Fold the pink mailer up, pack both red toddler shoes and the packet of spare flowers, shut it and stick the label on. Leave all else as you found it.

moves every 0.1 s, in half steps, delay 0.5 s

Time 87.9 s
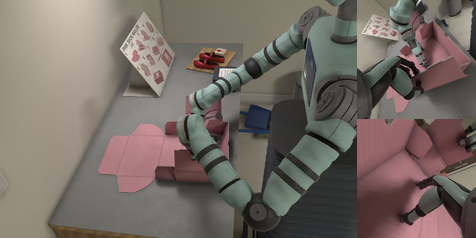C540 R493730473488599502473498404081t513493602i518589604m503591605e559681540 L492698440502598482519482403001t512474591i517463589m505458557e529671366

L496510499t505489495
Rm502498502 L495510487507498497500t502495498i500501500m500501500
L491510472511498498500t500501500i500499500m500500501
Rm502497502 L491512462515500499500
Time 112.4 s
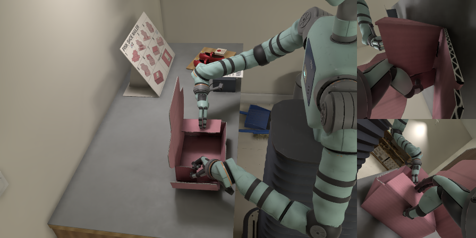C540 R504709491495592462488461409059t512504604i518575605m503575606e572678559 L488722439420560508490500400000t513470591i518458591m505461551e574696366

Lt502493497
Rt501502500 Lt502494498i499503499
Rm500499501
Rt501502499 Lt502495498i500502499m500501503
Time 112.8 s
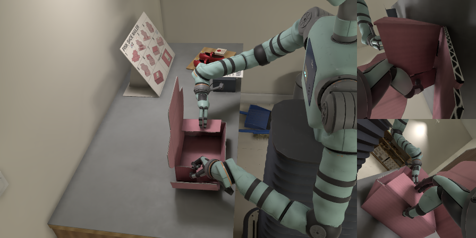C540 R504709491495592462488461409059t513504605i518575605m503575605e572678559 L488722439420559508490500400000t513471590i518459590m505462550e573696366

Lm500501504
Li500501500m500501505
Lt502495499
Rm501499500 Lm500501506
Rt500502500
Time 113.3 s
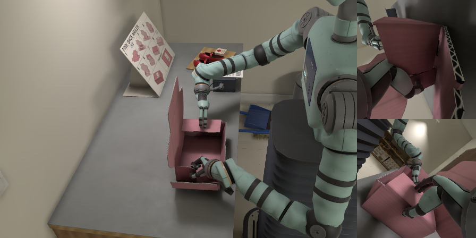C540 R504709491495592462488461409058t513504605i518575605m503575605e572678559 L488722439420559508490500400000t513471590i516459590m505462550e574696366

Lt501496499m500501507
hold
hold
Rt500502501m500499500 L488522498502496511500
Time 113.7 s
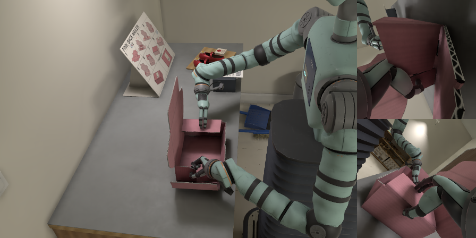C540 R504709491495592462488461409058t513504604i518575605m503575606e572678559 L488722439419559508490500400000t514471590i516459591m505462550e574696366

L489522496502492511500
L489522496502490511500
L489522496502490511500
Rt499502500m499499500 L489520496502490511500
Rt499501500 L487520495502490511500
L487520493502488511500
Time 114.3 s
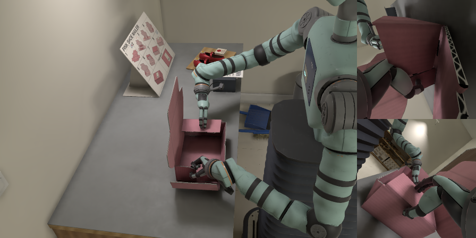C540 R504709491495592462488461409058t513504605i518575605m504575605e572678559 L488722439419559505493500400000t514471590i516459591m505463550e575697368

L487520493502488511500
Rm500499499
hold
hold
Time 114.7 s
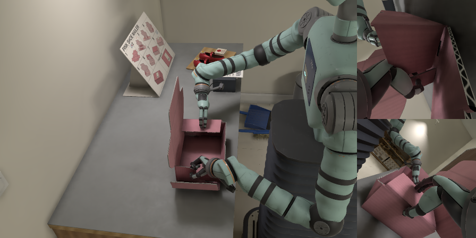C540 R505709491495592462488461409058t513504605i518575605m503574605e572678559 L487722438419559499500500400000t514471590i516458591m505463550e579700373

Lm500501503
hold
Rm500500501
Rm500501501
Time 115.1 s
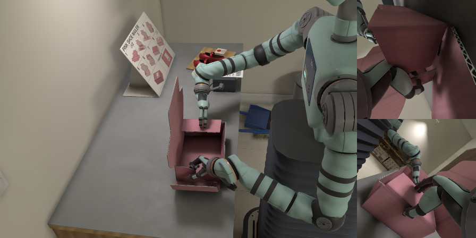C540 R504709491495592462488461409058t513504605i518575605m503574605e572678559 L487722438419558495505500400000t513472590i516459591m505462552e581701377

Lt502493498i501504498
Lt502490496i501506496m500500499
Rt500501499 L505512495500498510500m500500498
L507514495501498506500i501506496
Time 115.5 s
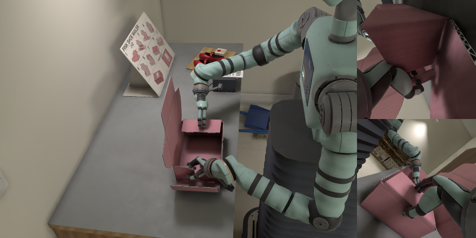C540 R504710491495592462488461409058t513504605i518575605m503574605e572678559 L485723438419559495506500400000t513472591i516458591m505463557e580701377

L509514496500500502500t503490496m500500498e514500503
L507514495500500502500m500500498
L507512495501500504500m500500498
Rm501500500
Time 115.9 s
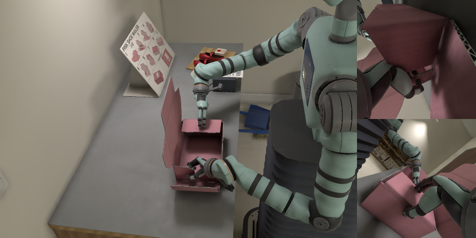C540 R504710491495592462488461409058t513504605i518575605m503574605e572678559 L485723438420559495506499400000t513471591i518459591m505463556e580701377

Rt500501501
hold
Rt500503501i500499500
R502504498506500499500t500501500i500495500m500495500
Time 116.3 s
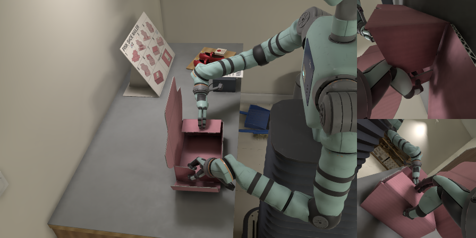C540 R504710491495592462488461409058t513504604i518575605m503575605e572678559 L486724438423563494506498400000t512471591i516458591m505462555e580701378

R502516498517500497500
R500524498523500497500t500499500i500495500
R500524500525500497500i500495500m499495500 L503510496
R500520500523500497500i500495500m499500500
R502516502519498498500t501508500m500498500
R501516504517498497500
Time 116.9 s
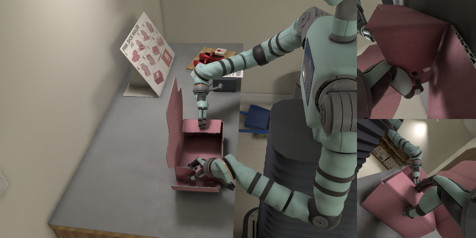C540 R504710491495593463488463408057t512505605i518574605m504575605e571677559 L486724438423564494506498400000t512471591i516458591m505462554e580701378

R501516504517500497500t500508500i500497500m500498500
R501514504516500499500t500507500i500496500m500496500
R501510504514500501500i500495500m500496500
R501508504513500498500t500505499i500495499m500495499
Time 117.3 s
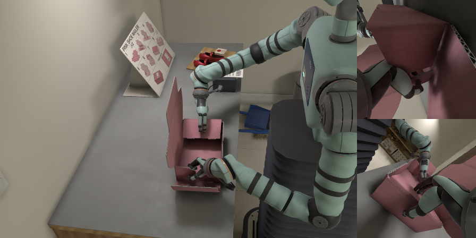C540 R504716492498598480487480403052t512504605i518568605m503570605e568675559 L486724438423564494506498400000t512471591i516458591m505462554e580701378

R503510505511500498500t500505499i500494499m500495499
R501508504508500500500t500505499i500494499
R501506504m500497500
hold
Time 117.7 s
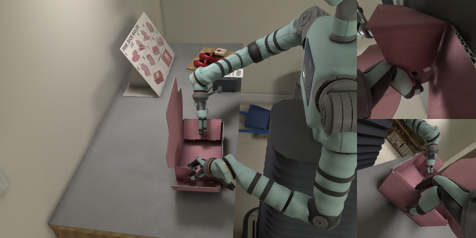C540 R504720494499600494487494401040t513513605i518565605m504567605e565673559 L486724438423564494506498400000t512471591i516458591m505462554e580701378

R501504504
R503506507
R503506507
R501506504
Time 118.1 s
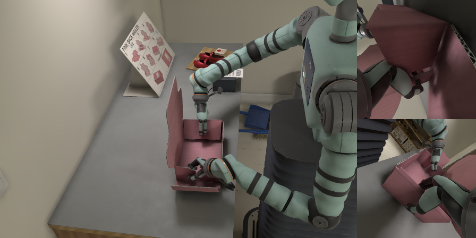C540 R504721495500600500487500401032t513518604i518562605m504563605e564672559 L486724438423564494506498400000t512471591i516458591m505462554e580701378

R501506504t500501500i500495500m500498500
R503508507t500502500i499494500
Rt500503500m500497500
R501506504t500504499i500493499
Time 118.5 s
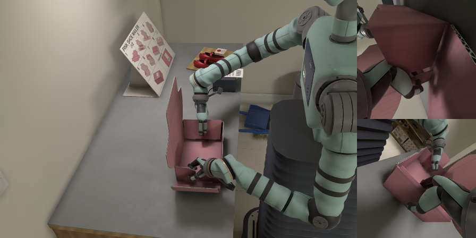C540 R504722495500600500487500401029t513520604i518562605m504563605e564672559 L486724438423564494506498400000t512471591i516458591m505462554e580701378

Rt500504499i500492498
Rt500504499m500497499
Rt500508498i500489498m500494499
Rt500508498i500488498m500493499
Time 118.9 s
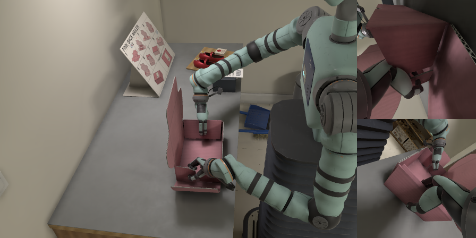C540 R504723496500600500487500401028t513521604i518561605m504562605e565673559 L486724438423564494506498400000t512471591i516458591m505462554e580701378

Rt501507498
Rt501507498i499487497m500493498
Rt501507498m500494499
Rt501509497i499486496m500493498
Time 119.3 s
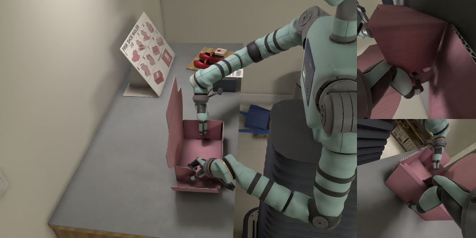C540 R504723496500600500487500401022t513525603i518559604m504560604e565673559 L486724438423564494506498400000t512471591i516458591m505462554e580701378

Rt501510497
Rt501511496i499486496
Rt501511496m500494498
Rt501512496i499485496m500493498
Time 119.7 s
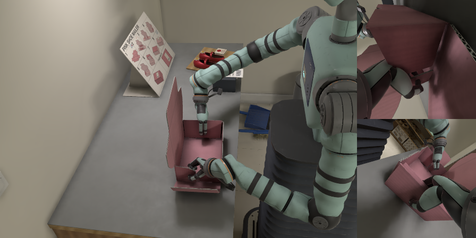C540 R504724496500600500487500401014t514530602i518556605m504557605e565673559 L486724438423564494506498400000t512471591i516458591m505462554e580701378

Rt502514494i500483494m500491497
Rt502516494i500482494
Rt502517493i500481493m501490497
Rt502518493
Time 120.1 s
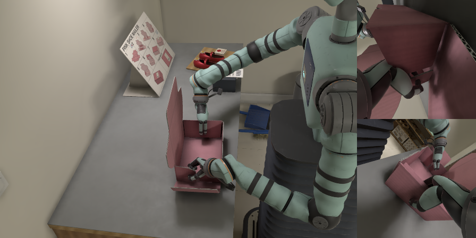C540 R504724496500600501487501401012t513531602i518555605m503556605e565673559 L486724438423564494506498400000t512471591i516458591m505462554e580701378

Rt502518492i498481493
Rt502519491m500491496
Rt502520490i498481492
R502500502i500480491m500490496
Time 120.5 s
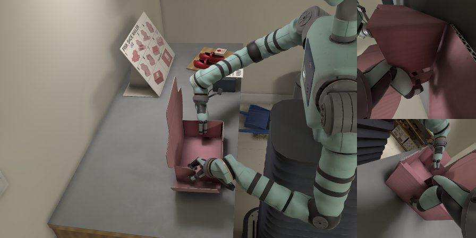C540 R504724496500600501487501401009t513532602i518553605m503554604e565673559 L486724438423564494506498400000t512471591i516458591m505462554e580701378

R500506502t503521490i500479491
R500512500
R502518500t503524488i499477490m501489495
R504522499
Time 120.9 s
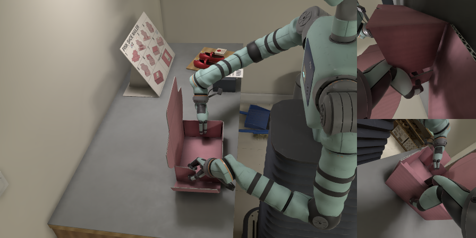C540 R504724497500600501487501401007t513533602i516552605m504553605e565673559 L486724438423564494506498400000t512471591i516459591m505462554e580701378

R504528501
R502530500
R502528502
hold
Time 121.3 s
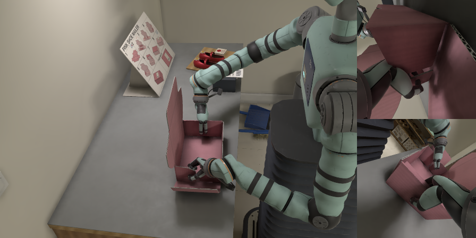C540 R504724497500600501487501401003t514534601i522549605m504550604e565673558 L486724438423564494506498400000t512471591i516459591m505462554e580701378

hold
Rt504526486i500486495m499495501
Ri500492499m499491500
Ri500492499
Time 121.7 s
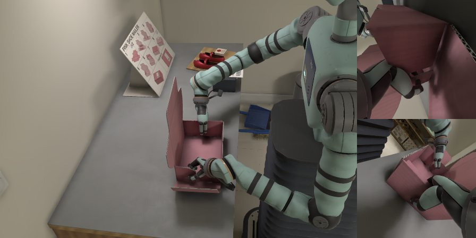C540 R504726497499600500487500401003t513533602i517548604m504548603e565674558 L486724438423564494506498400000t512471591i516458591m505462554e580701378

Ri498492499m499491500
Ri498492499m499491500
Ri498490498m500490499
hold
hold
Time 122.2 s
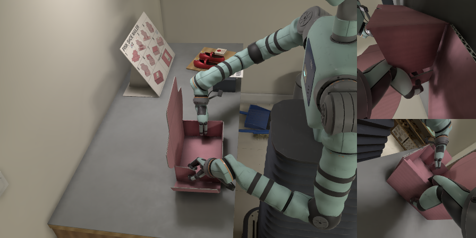C540 R504726497499600500487500401003t513534601i519549605m503550605e565674558 L486724438423564494506498400000t512471591i516458591m505462554e580701378

hold
R501522496
R501528496
R501532496
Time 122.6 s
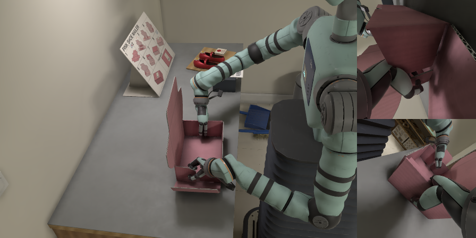C540 R504727497499600500488500401003t513536600i518552608m500552609e566674558 L486724438423564494506498400000t512471591i516459591m505462554e580701378

R501534496
hold
R496498499500500500500 L496500499500500500500
hold
hold
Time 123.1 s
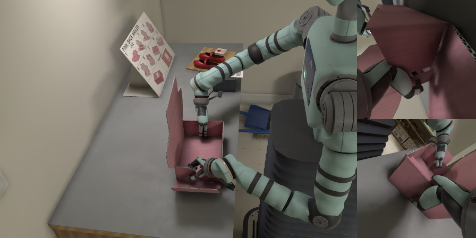C540 R504728497499600500487500401003t513536601i518552608m500551609e566675557 L486724438423564494506498400000t512471591i516459591m505462554e580701378

hold
hold
R502510498
R502516498
